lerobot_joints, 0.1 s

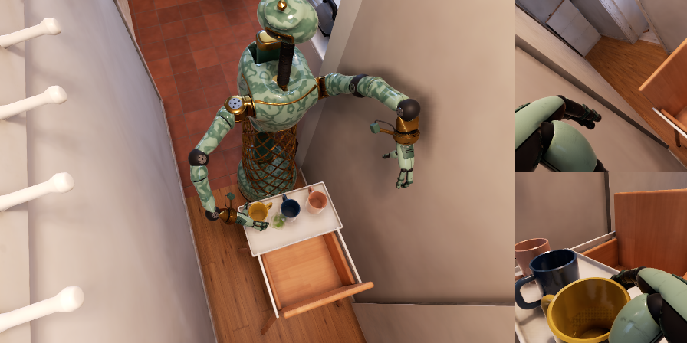R joints 87 55 49 66 4 -53 -53, 410 -206 779, -35 67 -66, 90 43 -4, 81, tips 13 -20 98, 17 98 99, 3 99 100. L joints 145 2 0 28 -1 -79 -2, 501 185 1154, 0 0 -100, -100 0 0, 81, tips 13 10 103, 18 -89 104, 3 -90 105. Torso joints 605. Camera 717 -321 1974, -37 13 -92, 30 95 2
{"right_j1.pos": 87.3, "right_j2.pos": 55.1, "right_j3.pos": 49.1, "right_j4.pos": 66.2, "right_j5.pos": 3.5, "right_j6.pos": -52.8, "right_j7.pos": -53.5, "right_grip.pos": 100, "right_thumb_x.pos": 13.1, "right_thumb_y.pos": -19.8, "right_thumb_z.pos": 98.1, "right_index_x.pos": 17.4, "right_index_y.pos": 98.3, "right_index_z.pos": 99.2, "right_middle_x.pos": 3.1, "right_middle_y.pos": 98.8, "right_middle_z.pos": 99.9, "left_j1.pos": 145.1, "left_j2.pos": 1.9, "left_j3.pos": 0.4, "left_j4.pos": 28.5, "left_j5.pos": -0.9, "left_j6.pos": -79.4, "left_j7.pos": -1.5, "left_grip.pos": 100, "left_thumb_x.pos": 12.7, "left_thumb_y.pos": 10.3, "left_thumb_z.pos": 103.3, "left_index_x.pos": 17.8, "left_index_y.pos": -89.0, "left_index_z.pos": 104.3, "left_middle_x.pos": 3.5, "left_middle_y.pos": -89.5, "left_middle_z.pos": 105.3, "t1.pos": 604.8}

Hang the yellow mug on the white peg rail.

{"right_j1.pos": 80.7, "right_j2.pos": 50.4, "right_j3.pos": 52.2, "right_j4.pos": 54.2, "right_j5.pos": 7.3, "right_j6.pos": -64.4, "right_j7.pos": -56.6, "right_grip.pos": 100, "right_thumb_x.pos": 13.6, "right_thumb_y.pos": -20.1, "right_thumb_z.pos": 98.4, "right_index_x.pos": 17.4, "right_index_y.pos": 99.0, "right_index_z.pos": 98.6, "right_middle_x.pos": 3.2, "right_middle_y.pos": 98.1, "right_middle_z.pos": 100.7, "left_j1.pos": 145.2, "left_j2.pos": 1.9, "left_j3.pos": 0.4, "left_j4.pos": 28.7, "left_j5.pos": -0.9, "left_j6.pos": -79.4, "left_j7.pos": -1.5, "left_grip.pos": 100, "left_thumb_x.pos": 12.7, "left_thumb_y.pos": 10.3, "left_thumb_z.pos": 103.3, "left_index_x.pos": 17.8, "left_index_y.pos": -89.0, "left_index_z.pos": 104.3, "left_middle_x.pos": 3.5, "left_middle_y.pos": -89.5, "left_middle_z.pos": 105.3, "t1.pos": 604.8}
